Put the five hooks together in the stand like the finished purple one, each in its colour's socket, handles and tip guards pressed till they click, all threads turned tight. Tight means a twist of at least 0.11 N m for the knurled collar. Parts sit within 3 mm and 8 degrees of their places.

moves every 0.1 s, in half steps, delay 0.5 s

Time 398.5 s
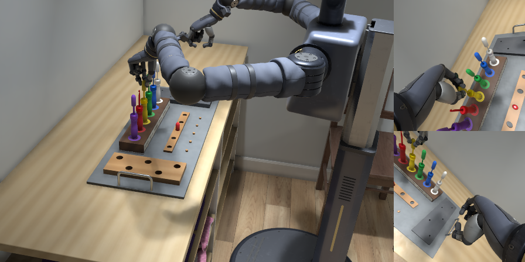C530 R509654683500600500400500498011t517528606i518566608m506544574r490540566l479539559e601618727 L463660611497600500570502428005t515465625i524447625m506442625r490458558l478459552e500619515

L504462499t500509500i500487500m500491500r500500502l501502502
L520458503500500500500t500507500m500493500l501502503
L538466505500498500500m500496500r500501506l501502503
L559500510500494497500l501502503e500492500
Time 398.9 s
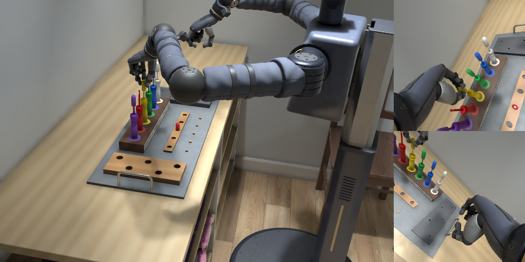C530 R509654683500600500400500498011t517528606i518566608m506544574r490540566l479539559e601619727 L463659611497600499570501429011t515468625i524444625m507439626r490458558l478459552e500618516

L573538512500492497500r500501505l500500502e500502503
L567566508499492498500r500500502l500500502
L558578502499494498500r500500502
L552586500500494497500t500499500l500500502
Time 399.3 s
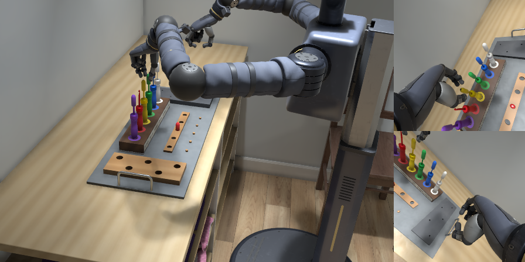C530 R509654683500600500400500498011t517528606i518566608m506544574r490540566l479539559e601618727 L467652612497600499570501429028t515475625i524433625m507431626r490459561l479461555e500615516

L545590497502494499500
L539592496502494499500
L534590496e504542502
L522578496
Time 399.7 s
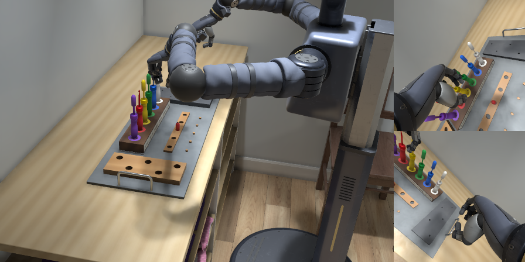C530 R509654683500600500400500498011t517528606i518566608m506544574r490540566l479539559e601619727 L482664614499600499574500433029t515475625i524432625m507431626r490460565l479462558e500619516

L512558496
L506532498
hold
hold
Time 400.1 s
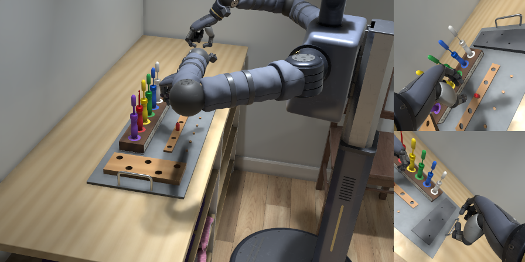C530 R509654683500600500400500498011t517528606i518566608m506544574r490540566l479539559e601619727 L490684613500600500577500436028t515474625i524432625m507431626r490460566l478462559e500629516

hold
hold
hold
L497498500
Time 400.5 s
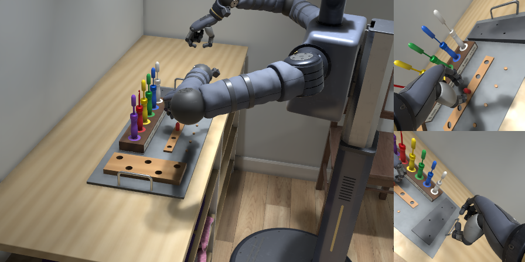C530 R509654683500600500400500498011t517528606i518566608m506544574r490540566l479539559e601619727 L492692613500600500577500436028t515474625i524432625m507431626r490460566l478462559e501633516

hold
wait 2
L499518498t500493500i500505500m500506500
L499534498
L502534499t500494500i500505500m500506500
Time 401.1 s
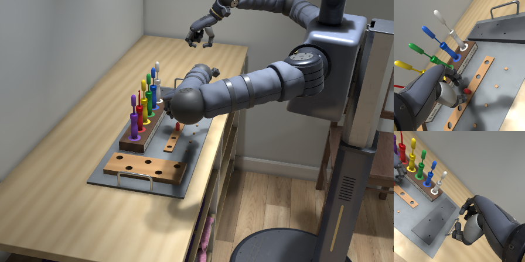C530 R509654683500600500400500498011t517528606i518566608m506544574r490540566l479539559e601618727 L492692613500600500577500436028t515474625i524432625m507431626r490460566l478462559e501633516

L502528499t500494500i500505500m500506500
L500518500t500494500i500505500m500506500
L500510500t500494500i500505500m500506500
Lt500499499i500505500m500506499
L500502500t501495498i500501499m499502499
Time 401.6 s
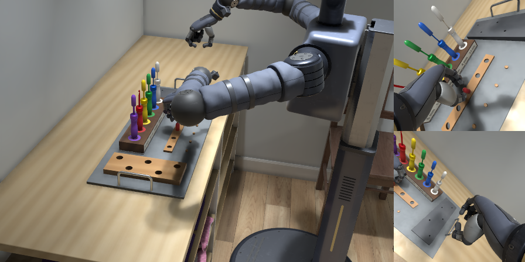C530 R509654683500600500400500498011t517528606i518566608m506544574r490540566l479539559e601619727 L492697612500600500577500436016t515468625i524437625m507437626r490460566l478462559e501636517

Lt501490497i499502499m499502498r500500498l501499499
Lt501488497r500500497l501499497
Lt501490498i499503499m500503499
L500498500t501492498i499504499r500500497l501500497
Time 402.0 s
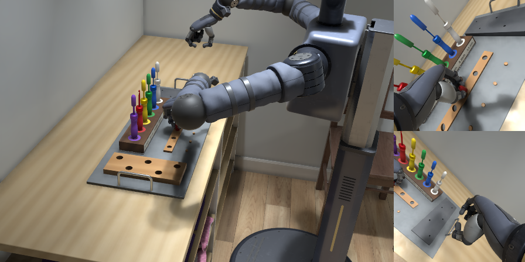C530 R509654683500600500400500498011t517528606i518566608m506544574r490540566l479539559e601618727 L492700612500600500577500436008t515465626i524441626m507443626r490460566l478462559e502638517

L498482501i499505498r500500497
L497462500m500504498l500500498
L487440495r500500497l500499498e495460494
L476426490
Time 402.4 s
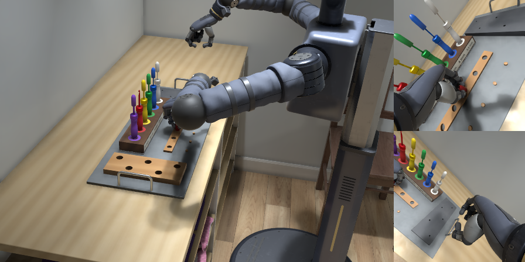C530 R509654683500600500400500498011t517528606i518566608m506544574r490540566l479539559e601619727 L492700612500600500577500436006t515463625i524441626m506443625r490460564l479461557e502638517

L468416483
L464412477t500492497r500499498l500499499
L459410473
L456412470
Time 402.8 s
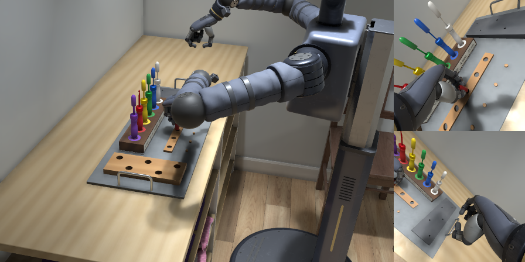C530 R509654683500600500400500498011t517528606i518566608m506544574r490540566l479539559e601618727 L491694612500600500577500436006t515463625i524441625m506443626r490460561l479461555e501633516

L451416469e509460474
L443422469e510462480
L436428469
L433436469t501492498i499504499r500499499
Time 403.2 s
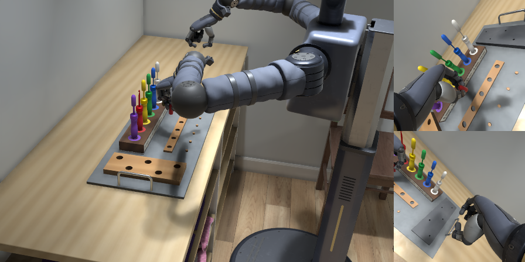C530 R509654683500600500400500498011t517528606i518566608m506544574r490540566l479539559e601618727 L484676608500600500577500436006t515463625i524441625m506443625r490459558l478459553e502623510

L441450473
L454468481
L476484490
L493496497
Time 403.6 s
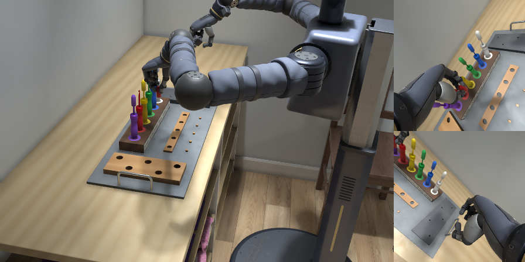C530 R509654683500600500400500498011t517528606i518566608m506544574r490540566l479539559e601618727 L472658601500600500577500436006t514463624i524441625m506443625r490459558l478459553e504615505

hold
hold
hold
hold
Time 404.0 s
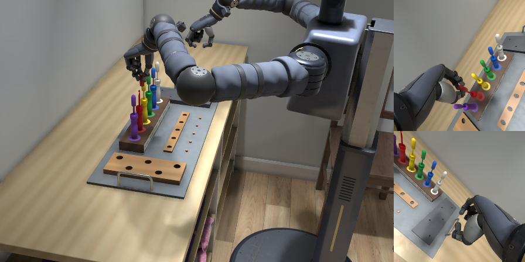C530 R509654683500600500400500498011t517528606i518566608m506544574r490540566l479539559e601618727 L460648596500600500577500436006t514463625i524441625m506443625r490458557l478459553e505613505

hold
L502502499
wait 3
Re497510500 L502512499504500502500e504518492
L502524496507500503500
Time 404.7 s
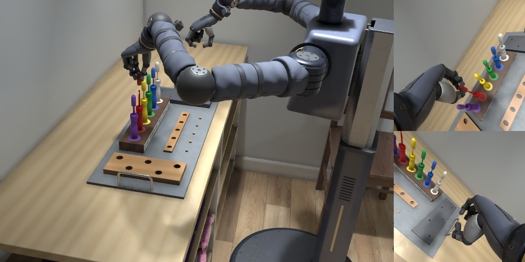C530 R509654683500600500400500498011t517528606i518566608m506544574r490540566l479539559e601618727 L460648596500600500577500436006t514463625i524441625m506443625r490458557l478459553e505613505

L502524496
L500518497
L500522500
L498526501
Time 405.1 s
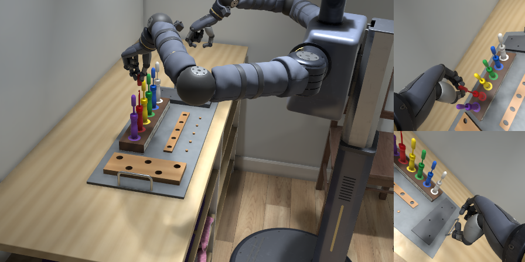C530 R509654683500600500400500498011t517528606i518566608m506544574r490540566l479539559e601619727 L460649596499600501577501436006t514463625i524441625m506443625r490458557l478459553e505615504

L498532501
L497532500
L500522500
L500506500
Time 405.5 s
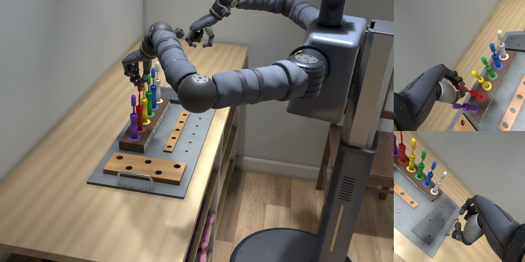C530 R509654683500600500400500498011t517528606i518566608m506544574r490540566l479539559e601619727 L461654596499600503577503436006t514463625i524441625m506443625r490458557l478459553e506618503

hold
hold
L500504500500496500500t501494498m500502499
L500502500t500498500i500501500m500501500
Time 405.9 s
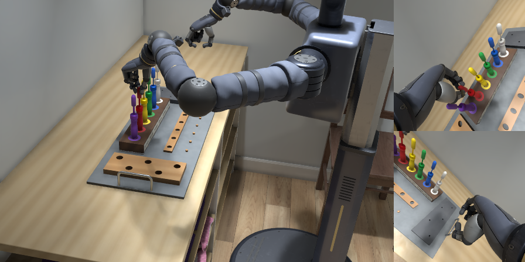C530 R509654683500600500400500498011t517528606i518566608m506544574r490540566l479539559e601619727 L460660596499600503577503436006t514463625i524441625m506443625r490458557l478459553e506620502

L500500500t500501500i500499500m500499500
L500496500500502500500t500502500i500498500m500498500
L500480500t500503500i500496500m500497500
L500464500502500503500t500504500i500495500m500496500
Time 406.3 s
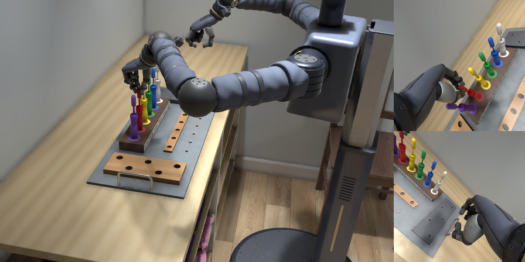C530 R509654683500600500400500498011t517528606i518566608m506544574r490540566l479539559e601619727 L460660596498600503577503437006t514463625i524441625m506443625r490458557l478459553e506620502

L504460502517490513500t500510500i500491500m500490500r500501504l500502502
L507466503529480523500t501508500i500495500m500492500l500501504
L504476495531478527500
L500486490526482523500r500500502l500500502
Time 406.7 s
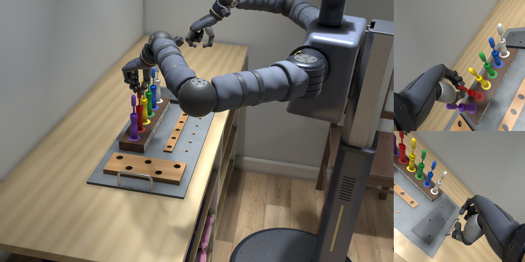C530 R509654683500600500400500498011t517528606i518566608m506544574r490540566l479539559e601619727 L460658596498600503577503437011t514466625i524439625m506441625r490458557l478459553e506620502

L500494493514490512500r500500502l500500502
hold
Lr500500502l501500502
L500500500500500500500r500500502
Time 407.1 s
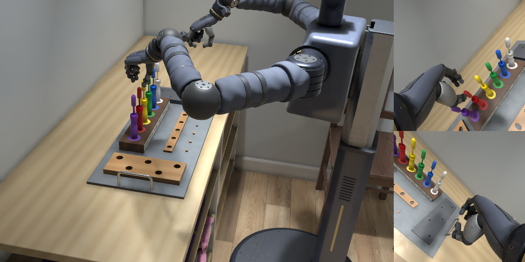C530 R509654683500600500400500498011t517528606i518566608m506544574r490540566l479539559e601619727 L460651596482597519582525448027t515474625i524432625m506432625r490459561l478460556e509621496

Lr500500502
Li500499500l500500501
Lt515493499i501490501m500495501r500500502
Lt540475491i502465498m500472504r499501516l501502505
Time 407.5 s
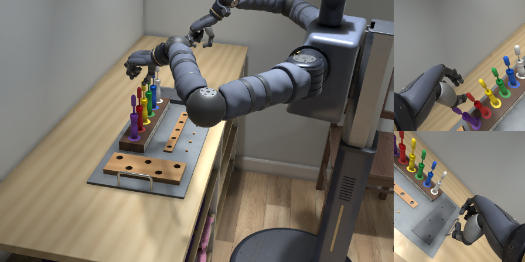C530 R509654683500600500400500498011t517528606i518566608m506544574r490540566l479539559e601619727 L460650596476594524582533454028t515475625i524432625m506432625r490459563l478460558e511622494

Lt550456476i503441484m499441496r496476548l497494528
Lt535443461i501443475m498429480r492425548l487460544
Lt502442455m498451479r493403518l478425525
Lt489463470i500486488m499478485r496421483l483426498
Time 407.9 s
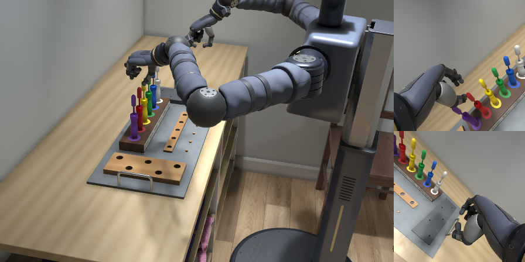C530 R509654683500600500400500498011t517528606i518566608m506544574r490540566l479539559e601619727 L460650596476594524582533454029t518474625i524429626m506431626r490459565l478460559e511622494

Lt491485488i500493494m500491491r500472486l494464490
Lt500502502i497507507m499502501r501494495l499491493
Lt497515511i491537524m499544519r501524514l500504503
Lt487528514i491570527m500590504r504568512l508539511
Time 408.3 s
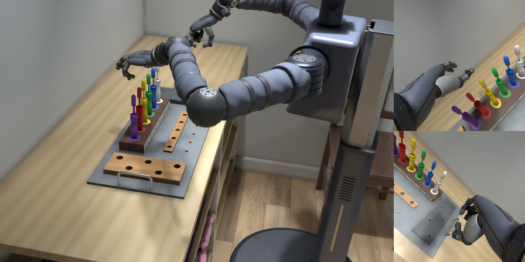C530 R509654683500600500400500498011t517528606i518566608m506544574r490540566l479539559e601619727 L460650596476594524582533454038t571414587i526365605m505358613r483392620l463424605e511622494

Lt474540508i495579513m502593465r506592478l517571492
Lt467543495i499551502m502556451r506570452l517566466
Lt477528492m502517466r503529453l519531457
Lt488515495i500505499
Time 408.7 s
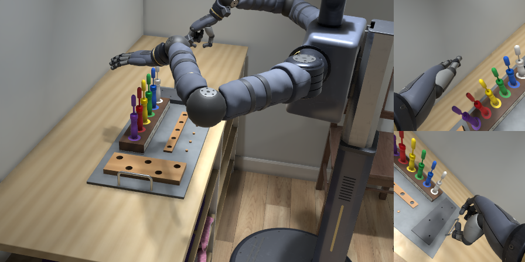C530 R509654683500600500400500498011t517528606i518566608m506544574r490540566l479539559e601619727 L460650596476594524582533454020t560403580i522372612m504363616r483367608l458386593e511622494

Lt495504498m500501496r500500492l500500492
L500502500t497502499i500503499l500500497
L503510500t497503499i500503499e500494500
L504520499i500504499
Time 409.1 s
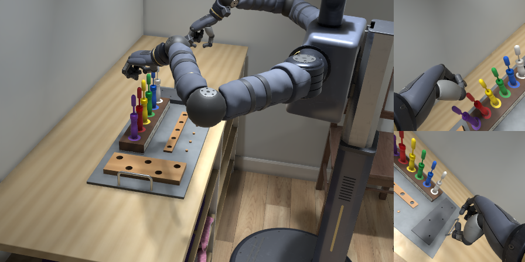C530 R509654683500600500400500498011t517528606i518566608m506544574r490540566l479539559e601619727 L460650596476594524582533454000t527450583i517445627m506456579r490460574l478461569e511622494

L503520498
L502520499
L500516500i500501500
L500512500
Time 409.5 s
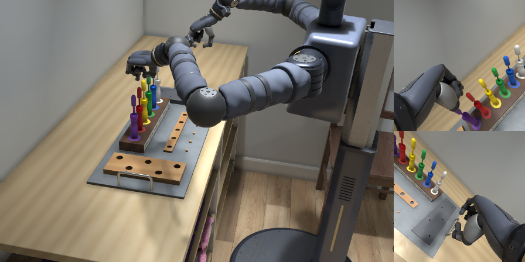C530 R509654683500600500400500498011t517528606i518566608m506544574r490540566l479539559e601619727 L460651596476594524582533454000t522455581i517449625m506456575r490460566l478461560e511622494

L501512502
L500516500
L500522500
L497528500
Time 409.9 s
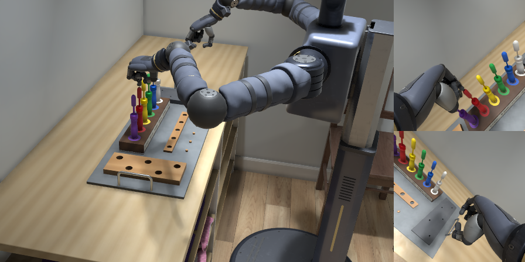C530 R509654683500600500400500498011t517528606i518566608m506544574r490540566l479539559e601619727 L460655595476594524582533454000t521456581i517452625m506457575r490460566l478461559e512623493

L497528500
hold
hold
L496512498i500499500
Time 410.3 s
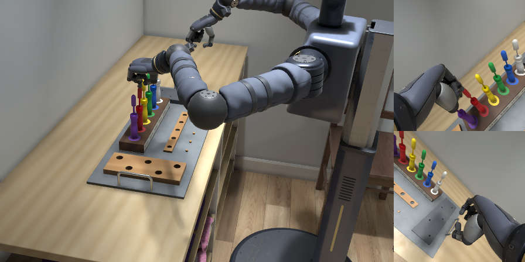C530 R510654683500600500400500498011t517528606i518566608m506544574r490540566l479539559e601619727 L461656596475594525582534454000t521456581i517453624m506457575r490460566l478461559e512624493

L496498498
L497486500i500498501
L500478507
L505478538500504500500i499498501
L508486566500506500500
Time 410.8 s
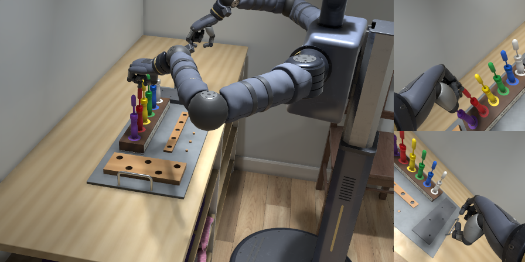C530 R510654683500600500400500498011t517528606i518566608m506544574r490540566l479539559e601619727 L461656596475593525582534454000t521456581i517453624m506457575r490460566l478461559e512624493

L507500569500506500500
L505510555500506500500e475500545
L504516529
L503518508
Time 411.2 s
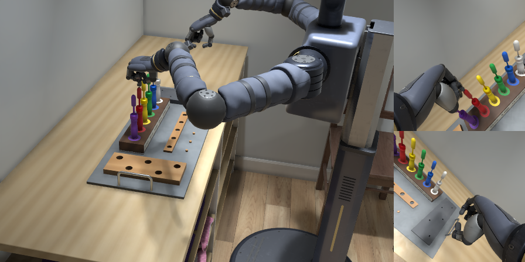C530 R509654683500600500400500498011t517528606i518566608m506544574r490540566l479539559e601619727 L460653597476594524582533454000t521456581i518453624m506457575r490460566l478461559e510623496

L502520496
L502516496
L503522498i500501500
L503528498
